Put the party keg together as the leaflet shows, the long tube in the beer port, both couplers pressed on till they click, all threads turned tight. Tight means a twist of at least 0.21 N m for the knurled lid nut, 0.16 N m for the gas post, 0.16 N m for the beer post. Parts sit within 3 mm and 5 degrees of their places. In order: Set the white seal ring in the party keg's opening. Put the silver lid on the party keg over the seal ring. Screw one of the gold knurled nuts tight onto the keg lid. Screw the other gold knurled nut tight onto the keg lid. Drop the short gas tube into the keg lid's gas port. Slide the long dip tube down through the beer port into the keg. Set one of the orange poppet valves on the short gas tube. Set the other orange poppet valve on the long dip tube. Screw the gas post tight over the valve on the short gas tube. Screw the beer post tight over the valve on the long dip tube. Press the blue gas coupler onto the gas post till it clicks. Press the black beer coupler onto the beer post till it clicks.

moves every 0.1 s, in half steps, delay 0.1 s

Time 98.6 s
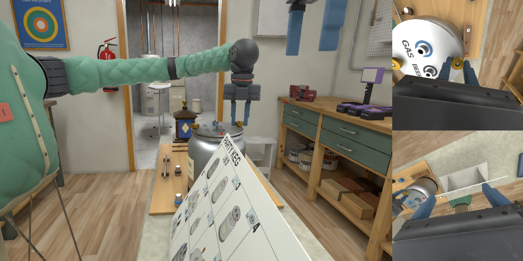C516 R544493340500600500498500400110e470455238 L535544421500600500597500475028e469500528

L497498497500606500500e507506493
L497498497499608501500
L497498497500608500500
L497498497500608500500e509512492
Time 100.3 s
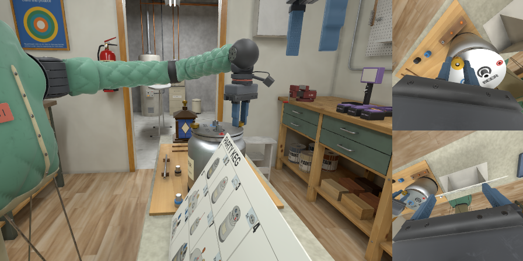C516 R544493340500600500498500400110e470455238 L535544421500600500424500435038e469503528

L499498499500486500500
L499498499500460500500e509498489
Re511508509 L499498499500432500500
L499496499500408500500
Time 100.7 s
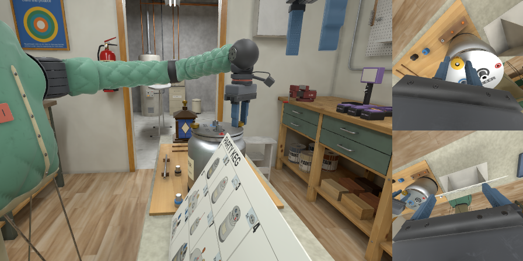C516 R544493340500600500498500400110e470456238 L535545421500600500434500425037e469503528

L499494499500396500500
L497498500500392500500
L499496499501390499500e507502493
L499498499503392500500
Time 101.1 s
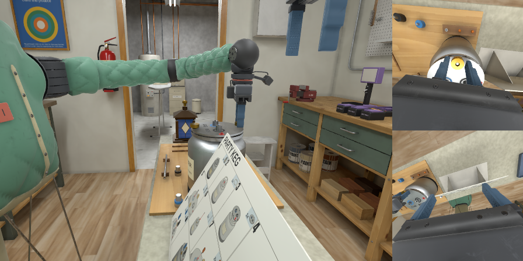C516 R544493340500600500498500400110e470455238 L535544421500600499504499400037e469502528

L497496497500390500500e509494489
L497496497500390500500
L499494499501390499500
L499496499501392499500e507498493
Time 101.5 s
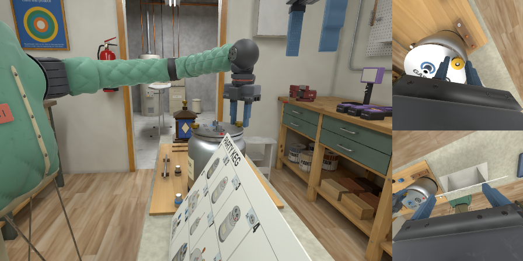C516 R544494340500600500498500400110e470456238 L535544421500600500577500436037e469500528

L496498498500392500500
L496498498500392500500e506500495
L499498499500390500500
L499496499500390500500e509496489
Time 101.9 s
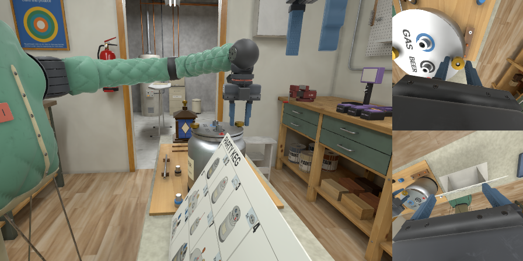C516 R544493340500600500498500400110e470455238 L535545421500600500599500514037e469499528

L499496499500390500500
L497496500501392499500
L496496498500390500500e507498493
L497498497500392500500
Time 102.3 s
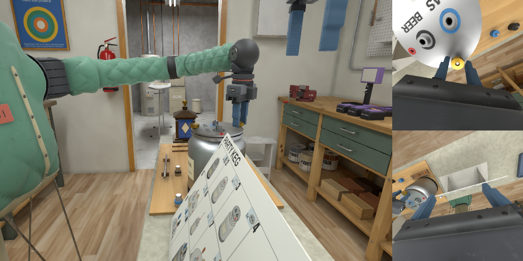C516 R544493340500600500498500400110e470456238 L535544421500600500555500583037e469498528

L499498499500392500500e509492489
L499498499500390500500
L499494499500392500500
L496496498500390500500e506500495
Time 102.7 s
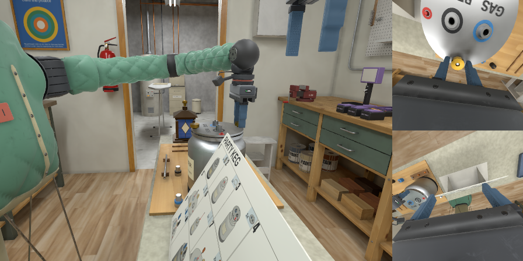C516 R544494340500600500498500400110e470456238 L535544421500600500476500597037e468496528

L496498498501392499500
L499496499501390499500e509492489
L499496499500390500500
L499496499500398500500
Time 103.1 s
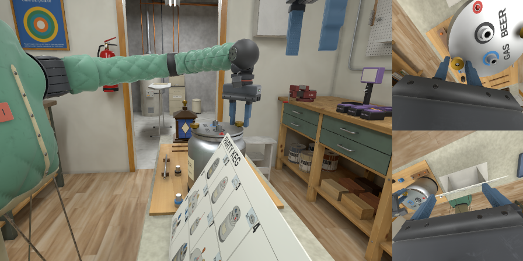C516 R544493340500600500498500400110e470455238 L535545421500600500412500547037e468494528

L497498497500414500500
L497496497501440499463e507498493
L497496500501472499500
hold
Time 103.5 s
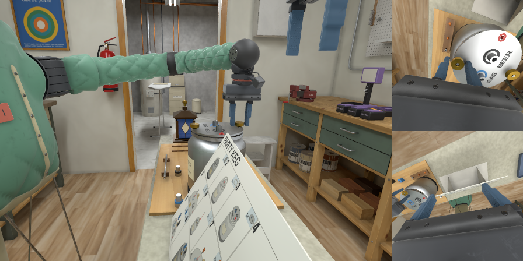C516 R544493340500600500498500400110e470455238 L535544421500600500401500485037e468493528

hold
L499498499500512500500
L499498499500536500500
L499498499500562500500
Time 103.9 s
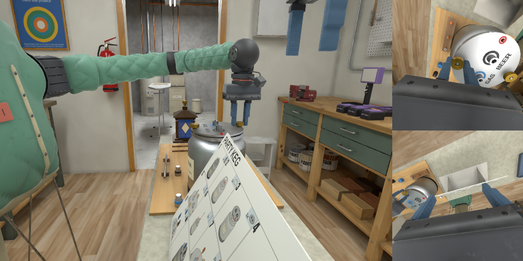C516 R544493340500600500498500400110e470455238 L535544421500600500401500485028e468493528

L499498499500586500500e509508492
L499498499499602501500
L499498499499608501500
L499498499500610500500e510510491
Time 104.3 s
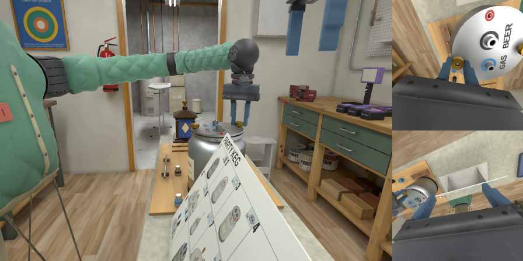C516 R544493340500600500498500400110e470455238 L535544421500600500411500545028e468494528

L499498499500608500500
L499498499500610500500
L499498499500608500500e509510492
L499498499500608500500
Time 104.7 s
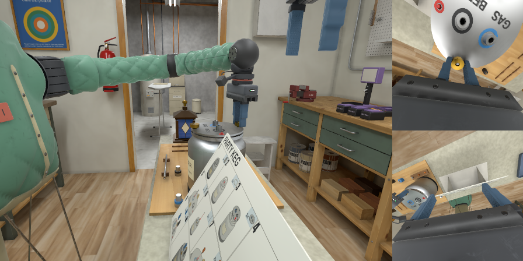C516 R544493340500600500498500400110e470455238 L535544421500600500475500597028e469496528

L499498499500608500500
L499498499499608501500e509510492
L499498499499608501500
L497498497500608500500
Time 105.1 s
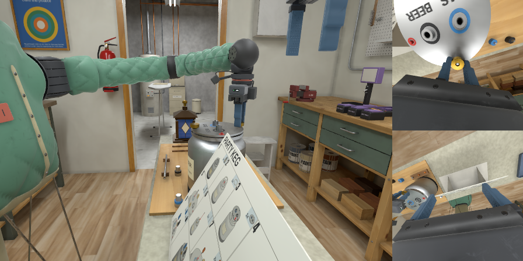C516 R544493340500600500498500400110e470456238 L535544421500600500554500584028e469497528

L497498497500608500500e509510492
L497498497500610500500
L497498497500608500500
L497498497499608501500e509512492
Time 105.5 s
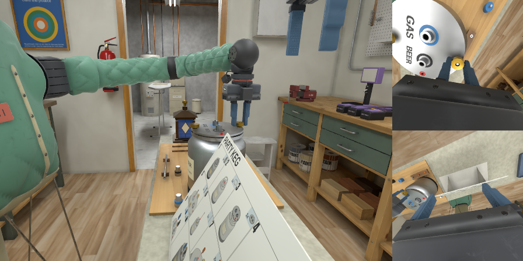C516 R544493340500600500498500400110e470455238 L535544421500600500599500516028e469499528

L497498497499610501500
L497498497500608500500e509510492
L497498497500608500500
L497498497500610500500e509512492
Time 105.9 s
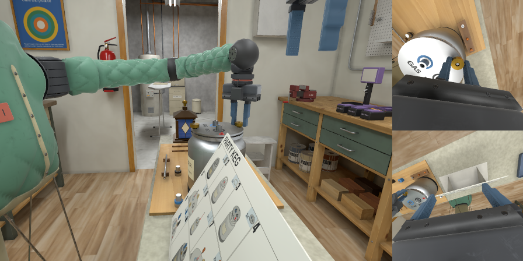C516 R544493340500600500498500400110e470455238 L535544421500600500578500438028e469500528

L497498497500610500500
L497498497500608500500e507508493
L497498497500608500500
L497498497500610500500
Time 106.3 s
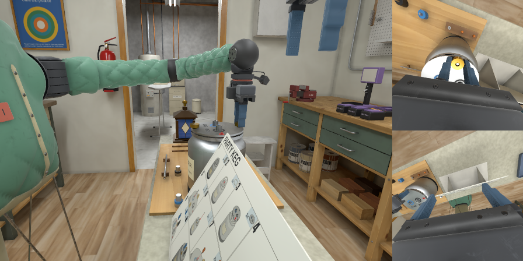C516 R544493340500600500498500400110e470455238 L535544421500600500506500400028e469501528

L496498498500604500500e507510493
L496498498501588501500
L496498498501566501500
L497498497500536500500
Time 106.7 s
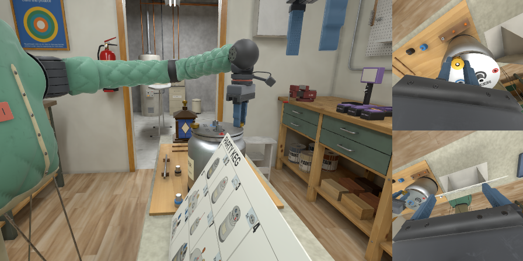C516 R544493340500600500498500400110e470455238 L535544421500600500435500424028e469503528

hold
hold
L496498498500500500510
L496498498500500500509
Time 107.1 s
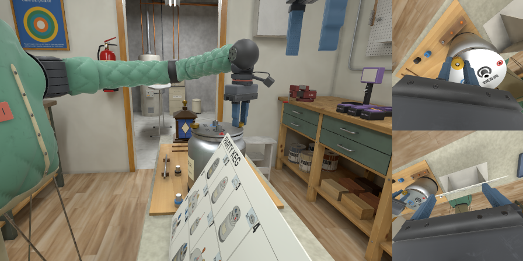C516 R544493340500600500498500400110e470455238 L535544421500600500424500435028e469503528

hold
hold
L499496499500498500500
L499496499500482500500
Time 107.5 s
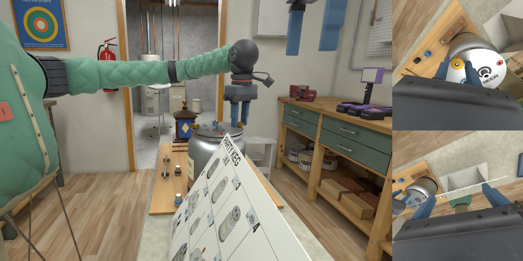C516 R544493340500600500498500400110e470455238 L535545421500600500424500435037e469503528

L499496499500458500500e506500495
L499496499500430500500
L499496499500406500500e506500495
L499498499500394500500
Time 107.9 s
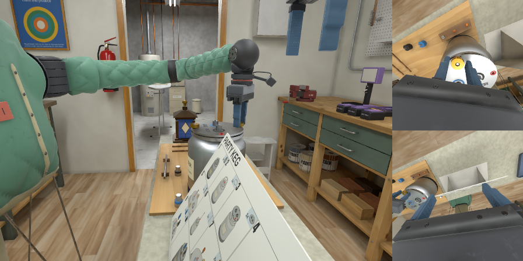C516 R544493340500600500498500400110e470455238 L535545421500600500456500410037e469503528

L497496500501392499500e508496490
L496498498501390499500
L497496497500390500500e507500493
L499494499500388500500
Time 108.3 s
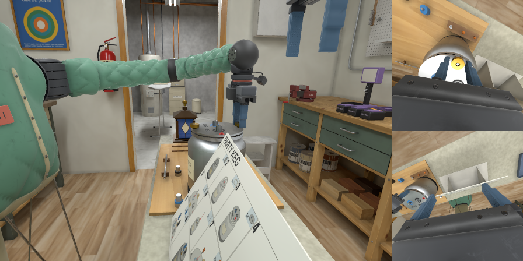C516 R544494340500600500498500400110e470456239 L535545421500600500537500407037e469502528

L499498499500392500500e509496489
L497500497500392500500
L499494499501390499500
L499494499501392499500e507494493
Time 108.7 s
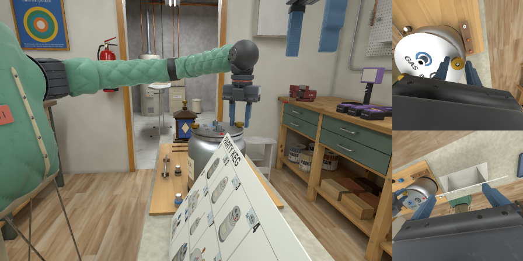C516 R544493340500600500498500400110e470456238 L535545421500600500594500466037e469500528

L496498498500394500500
L496496498500392500500
L497498500500392500500e507502493
L499496499500394500500
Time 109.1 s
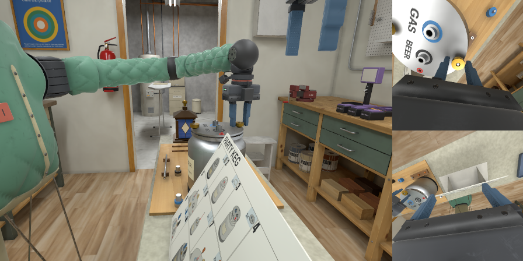C516 R544493340500600500498500400110e470455238 L535545421500600500589500546037e469499528

L499496499500392500500e509494489
L499498499500390500500
L499496499500392500500
L497496497500390500500e507498493
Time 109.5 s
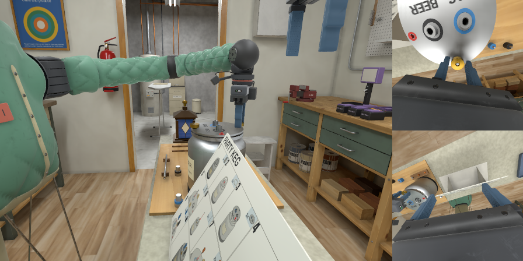C516 R544493340500600500498500400110e470456238 L535545421500600500526500597037e469497528

L496498498500390500500
L496496498500392500500e508494490
L499496499500392500500
L499496499501390499500
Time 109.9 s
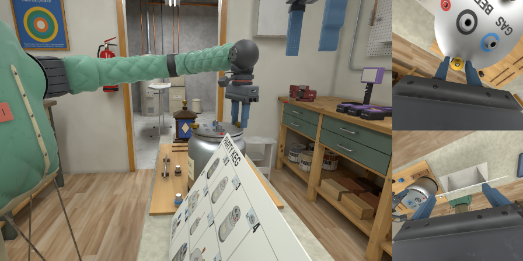C516 R544494340500600500498500400110e470455238 L535545421500600500445500583037e468496528

L499498499501392499500e507498493
L499498499500392500500
L497496497500400500500e509492489
L496496498500420500500
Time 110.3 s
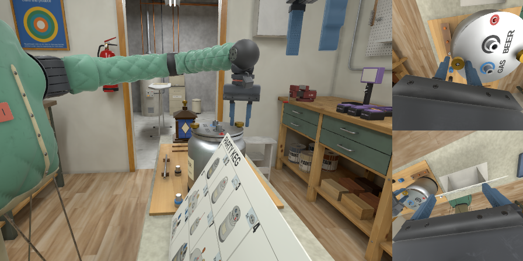C516 R544493340500600500498500400110e470455238 L535545421500600500401500516037e468494528

L499494499500444500463
L499496499500472500500
hold
hold
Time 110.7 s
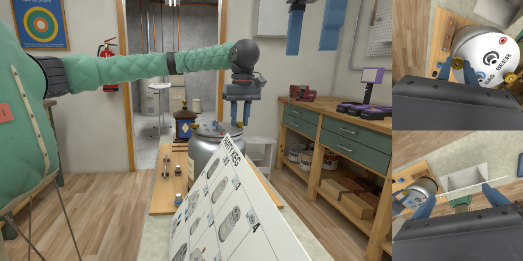C516 R544493340500600500498500400110e470455238 L535544421500600500402500481029e468493528

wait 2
L499498499500512500500
L499498499500538500500
L499498499500566500500
L499498499500590500500e510508491
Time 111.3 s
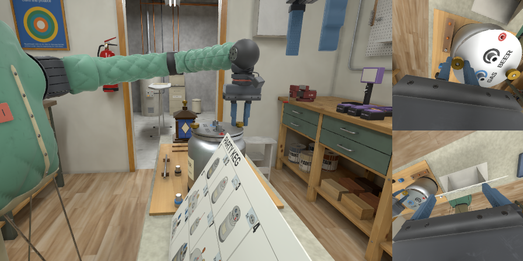C516 R544493340500600500498500400110e470455238 L535544421500600500400500495028e468494528

L499498499500604500500
L499498499500608500500
L499498499500610500500e509510492
L499498499500610500500
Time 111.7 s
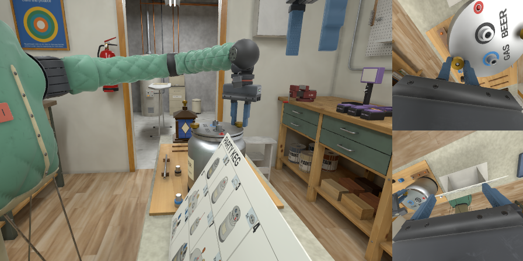C516 R544493340500600500498500400110e470455238 L535544421500600500423500564028e469495528

L499498499499612501500
L499498499499612501500e510512491
L499498499500610500500
L499498499500608500500
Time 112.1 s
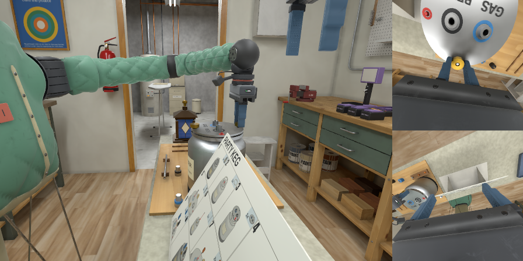C516 R544493340500600500498500400110e470455238 L535545421500600500497500600028e469497528

L499498499500610500500e509510492
L499498499499610501500
L497498497499610501500
L497498497499608501500e509510492
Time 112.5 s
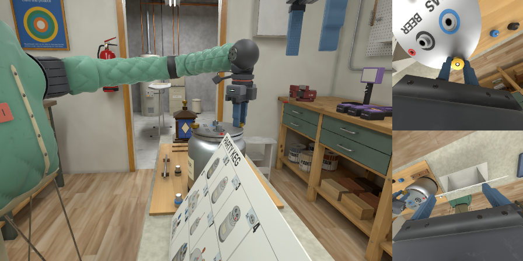C516 R544493340500600500498500400110e470455238 L535545421500600500572500569028e469498528

L497498497499612501500
L497498497499608501500e509512492
L497498497499610501500
L497498497499610501500e507508493
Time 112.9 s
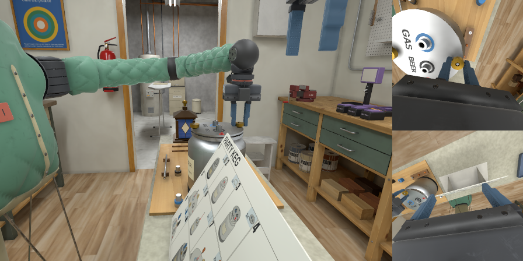C516 R544493340500600500498500400110e470455238 L535545421500600500600500494028e469499528

L497498497500610500500
L497498497500608500500
L497498497500610500500e509512492
L497498497500610500500
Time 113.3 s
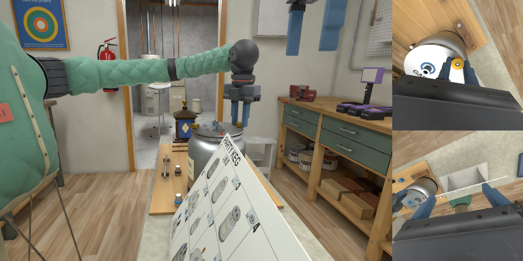C516 R544493340500600500498500400110e470455238 L535545421500600500562500422028e469501528

L497498497499608501500e507508493
L497498497499612501500
L497498497500608500500
L497498497500602500500e509512492
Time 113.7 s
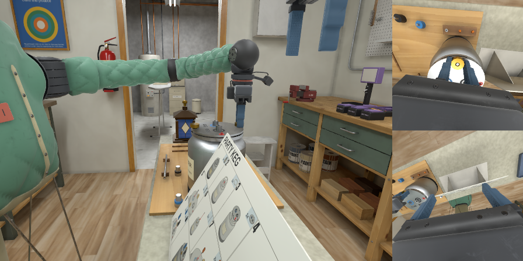C516 R544493340500600500498500400110e470455238 L535545421500600500482500402028e469502528

L496498498500586500500
L496498498500564500500
L496498498500530500500
L496498498500510500500
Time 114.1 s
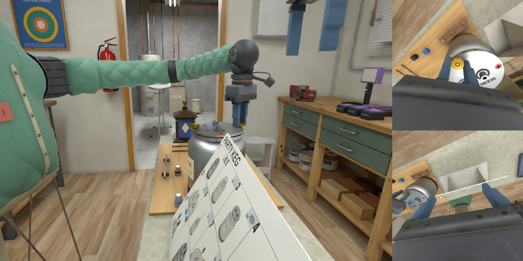C516 R544493340500600500498500400110e470455238 L535545421500600500427500432028e469503528

hold
hold
L497498497500498500510
L497498497500498500509
hold
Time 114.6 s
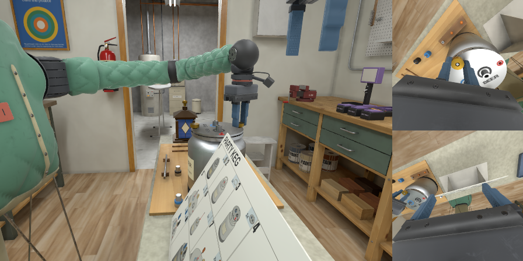C516 R544493340500600500498500400110e470455238 L535545421500600500424500435028e469503528

hold
L497496500500492500500
L497496500500468500500e506500495
L499498499500442500500
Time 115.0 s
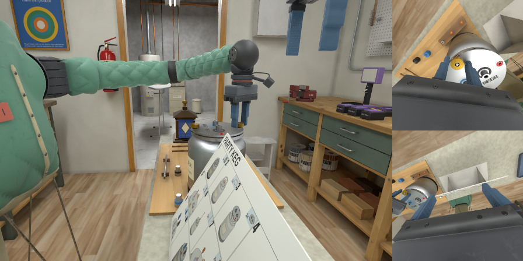C516 R544493340500600500498500400110e470455238 L535545421500600500425500433037e469503528

L499498499500420500500e509498489
L499498499500402500500
L499494499500396500500
L499492499501394499500e507496493
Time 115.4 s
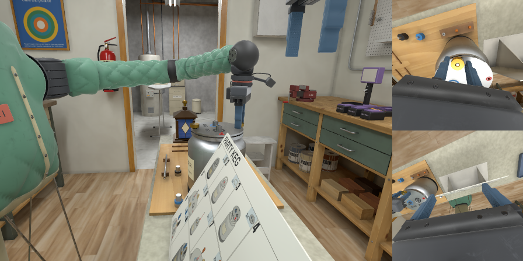C516 R544494340500600500498500400110e470456238 L535545421500600500474500403037e469503528

L496498498501396499500e506494495
L496498498500396500500
L499498499500394500500
L499496499500394500500e509498489
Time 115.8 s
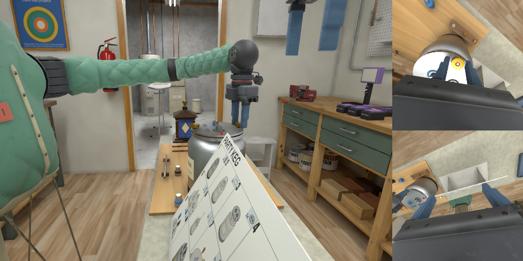C516 R544493340500600500498500400110e470455238 L535545421500600500552500415037e469501528

L499496499500396500500
L499496499500396500500
L497496497500392500500e507496493
L496498498503394500500
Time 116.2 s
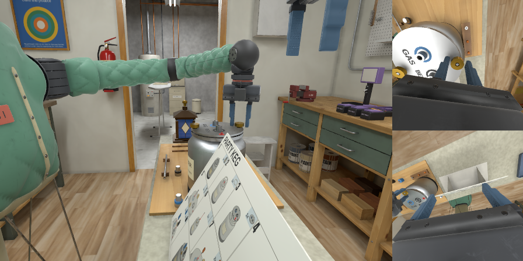C516 R544493340500600500498500400110e470456239 L536545421500600499598500479037e469500528

L497496500503396500500
L499498499500396500500e506500495
L499496499499394499500
L496496498500396500500
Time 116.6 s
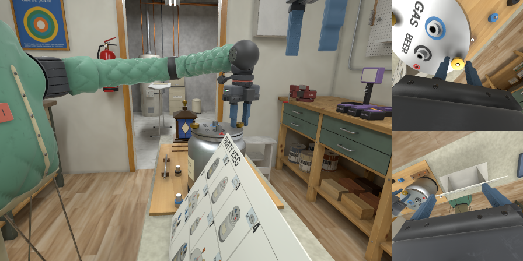C516 R544493340500600500498500400110e470455238 L535545421500600500582500557037e469499528

L496498498500396500500e509498489
L499496499500394500500
L499496499500396500500
L499496499500396500500e507498493
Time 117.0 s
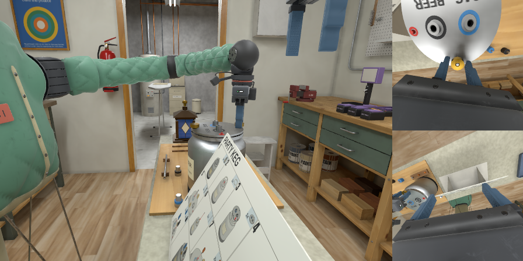C516 R544494340500600500498500400110e470456238 L535545421500600500516500599037e468497528

L497496497501400499500
L497496497501418499500
L497498497500442500463e506500495
L499496499500470500500
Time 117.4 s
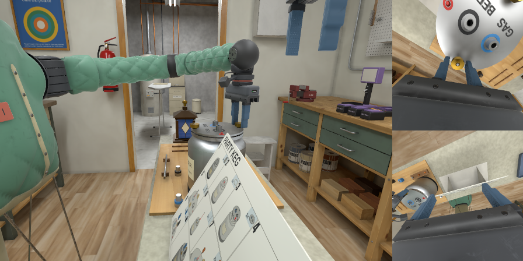C516 R544493340500600500498500400110e470455238 L535545421500600500446500584037e469496528

L497496500500492500500
hold
L499498499500500500500
hold
L497498497500508500500
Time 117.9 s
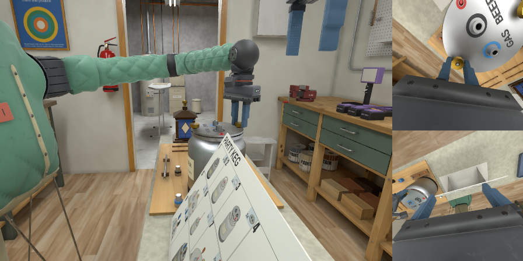C516 R544493340500600500498500400110e470455238 L535545421500600500435500576028e468495528

L497498497500530500500
L499498499500554500500
L499498499500578500500e509508492
L499498499500596500500
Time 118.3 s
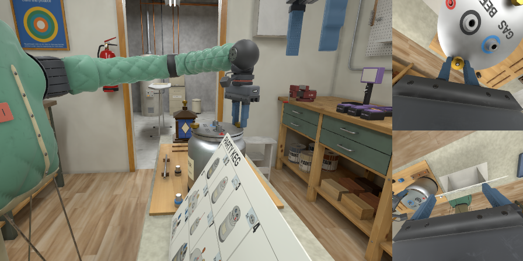C516 R544493340500600500498500400110e470455238 L535545421500600500453500588028e469496528

L499498499500604500500
L497498497500606500500e509510492
L497498497499606501500
L497498497499602501500
